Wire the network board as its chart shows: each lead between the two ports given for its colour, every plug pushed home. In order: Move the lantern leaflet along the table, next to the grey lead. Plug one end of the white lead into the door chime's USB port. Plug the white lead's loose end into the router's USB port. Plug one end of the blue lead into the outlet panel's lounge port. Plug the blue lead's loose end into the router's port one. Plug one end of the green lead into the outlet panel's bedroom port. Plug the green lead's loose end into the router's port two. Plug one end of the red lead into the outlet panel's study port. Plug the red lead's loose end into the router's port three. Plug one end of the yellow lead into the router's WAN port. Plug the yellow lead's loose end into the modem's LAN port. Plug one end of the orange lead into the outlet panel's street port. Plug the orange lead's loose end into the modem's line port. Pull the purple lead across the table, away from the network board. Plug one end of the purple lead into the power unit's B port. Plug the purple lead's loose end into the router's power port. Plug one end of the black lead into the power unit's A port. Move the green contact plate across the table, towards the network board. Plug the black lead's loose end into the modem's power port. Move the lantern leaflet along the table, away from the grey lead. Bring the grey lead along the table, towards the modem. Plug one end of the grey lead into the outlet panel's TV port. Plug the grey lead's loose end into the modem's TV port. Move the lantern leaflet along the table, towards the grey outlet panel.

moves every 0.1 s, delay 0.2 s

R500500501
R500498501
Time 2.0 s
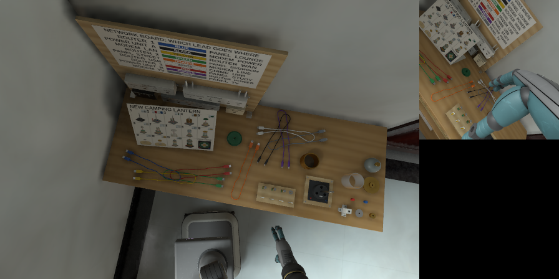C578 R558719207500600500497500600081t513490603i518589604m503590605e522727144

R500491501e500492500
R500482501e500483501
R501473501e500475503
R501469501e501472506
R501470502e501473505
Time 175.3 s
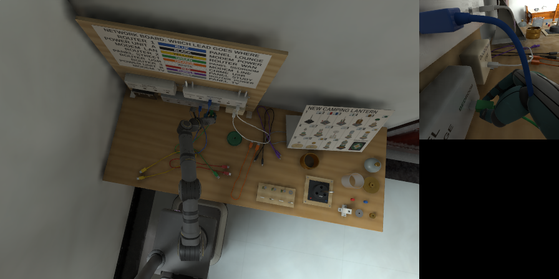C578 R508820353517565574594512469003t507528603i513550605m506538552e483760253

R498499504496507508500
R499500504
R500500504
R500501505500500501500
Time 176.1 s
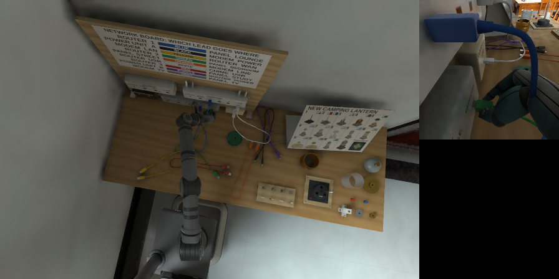C578 R508819355517571568589519458003t508528603i513550605m506538552e483770256

R501500502500500500500t506517494i503481492
R502500500t502506499i501493498
R502500498t500499500i498500500
R501501494t499498500i494502500
R500505488t501498500i498502500
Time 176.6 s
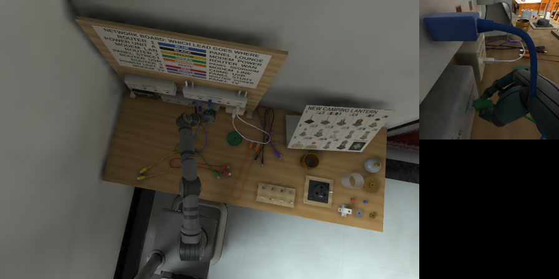C578 R508820355517571568589519458003t508528603i519549606m506538552e483770256

R499505483t501498500i499502500
R499504486t500497500i499504500
Rt500497499i499503499
hold
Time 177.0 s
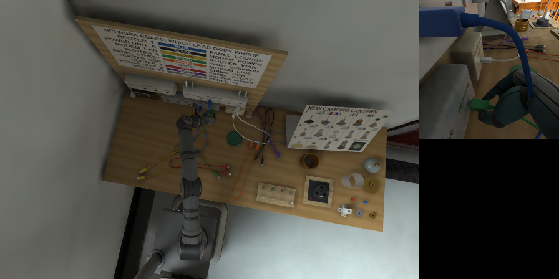C578 R508821352517571568589519458008t508525604i513552606m506538552e484764254

R501500499t502500501i500502500m500499504
Rt503500501m500499505
Rt504501501m500500505
Rm500500503
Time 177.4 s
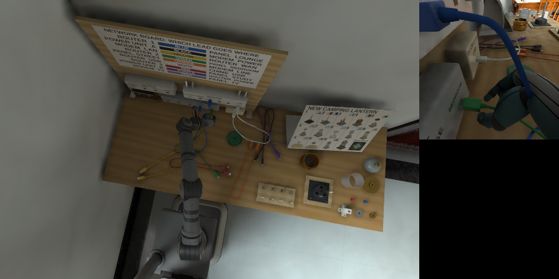C578 R507821350517571568589519458012t508522603i513555605m506537553e485761253

Rt502505501i500494500m499500506
Rt501500501
Rt501499500i500493500
Ri501493500m500500501
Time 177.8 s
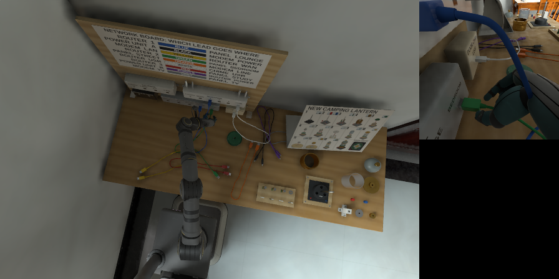C578 R507821350517571568589519458010t511523604i513555606m506537559e485761253

Ri501493500
Ri501493499
Rt501506499i501494498
Rt501509498i501493497m500500498
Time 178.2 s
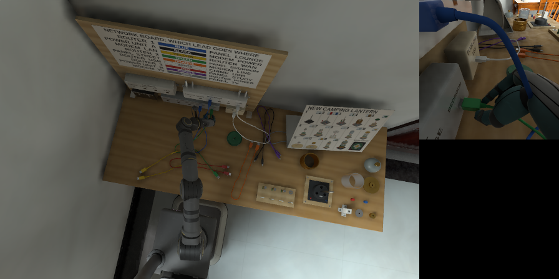C578 R507821350517571568589519458007t512522605i513547606m505537562e485761253

Rt501510498i501494497m500500497
Rt501509498i501493497
Rm500500497
hold
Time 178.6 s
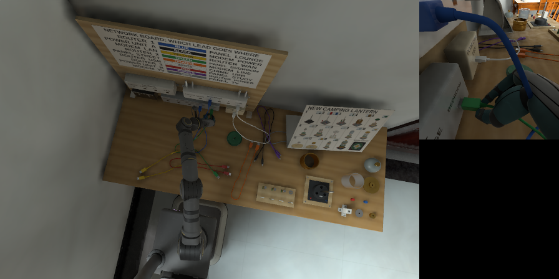C578 R507821350517571568589519458003t512525604i514544605m505537561e485761253

R500500501m500500497
R500500503
R500500505
R500500507t502509498i502491497m500500498
R500500508t502511497i502489496m500500498
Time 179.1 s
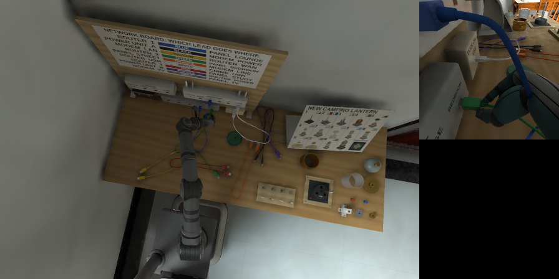C578 R507821350517571568589519458002t512526604i514544605m505537557e485761253

R500500509t502512497i502486495m500500498
R500500511t503513496i503483493m500500498
R500500512t503514495i504480492m500501498
R500500512t503515495i504479491
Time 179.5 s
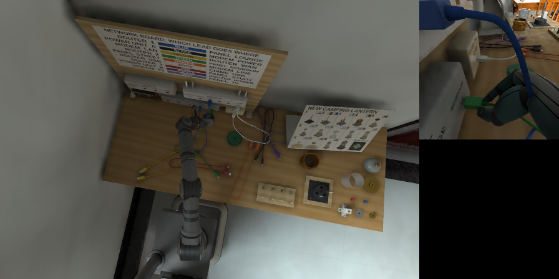C578 R507821351518572568588519457000t511529603i513547606m505537555e484764254

hold
hold
hold
R501500505i504480491
